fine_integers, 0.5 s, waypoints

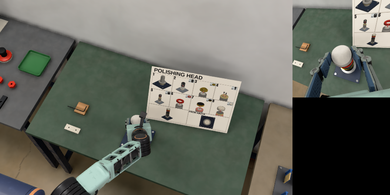R 458 -121 232, 65 22 -73, 31 -95 -1, 59. Base. Camera -153 -289 1614, 47 10 -88, 20 -98 0
45831,-12145,23241,-27779,-4362,-10906,5853,0,0,0

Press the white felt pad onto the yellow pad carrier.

45831,-12145,23241,-27854,-4448,-10979,7493,25,8,0
